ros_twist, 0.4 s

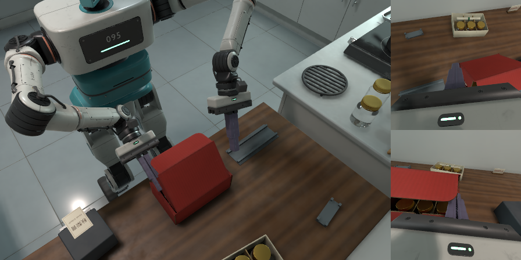R 525 -99 103, 91 -2 -41, -3 -100 -3, 2. L 581 143 172, 54 -24 -80, -15 -97 19, 0. Base. Camera 942 -273 928, -50 37 -78, 60 80 0

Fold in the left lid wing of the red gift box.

right_twist: {linear: {x: 0.000, y: 0.000, z: 0.000}, angular: {x: 0.00, y: 0.00, z: 0.00}}
right_gripper: {position: 0.000}
left_twist: {linear: {x: -0.006, y: -0.160, z: 0.043}, angular: {x: -0.23, y: 0.57, z: -0.29}}
left_gripper: {position: 0.000}
cmd_vel: {linear: {x: 0.000, y: 0.000}, angular: {z: 0.000}}
